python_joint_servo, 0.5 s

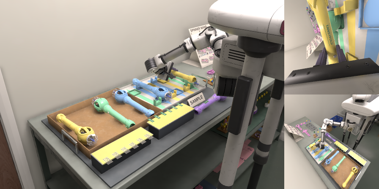R joints 54 106 -120 100 56 -103 46, 737 -303 96, 1 -89 -45, 0 45 -89, 30. Torso joints 668. Base. Camera -133 776 663, 65 -60 -46, -68 -73 0
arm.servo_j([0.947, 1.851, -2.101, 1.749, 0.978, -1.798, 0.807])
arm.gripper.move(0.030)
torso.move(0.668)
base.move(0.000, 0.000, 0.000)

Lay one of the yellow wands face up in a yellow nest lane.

arm.servo_j([0.932, 1.825, -2.121, 1.733, 0.964, -1.798, 0.822])
arm.gripper.move(0.018)
